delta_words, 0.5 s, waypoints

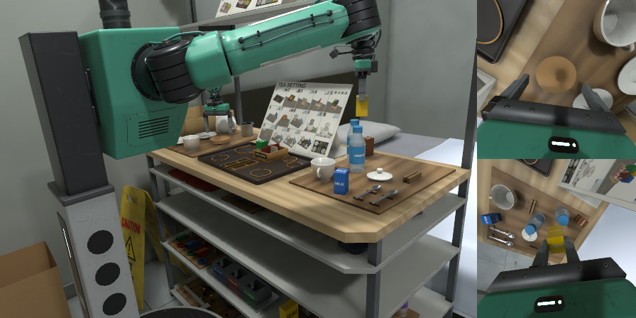R 394 187 1152, 1 100 0, 31 0 95, 30. L -120 357 1577, 0 100 0, -91 0 41, 110. Base. Camera 427, -3 30 95, 100 8 0

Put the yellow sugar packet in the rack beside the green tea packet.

R left 165 down 12 away 104 ccw 30 close 30 L right 0 B500500500
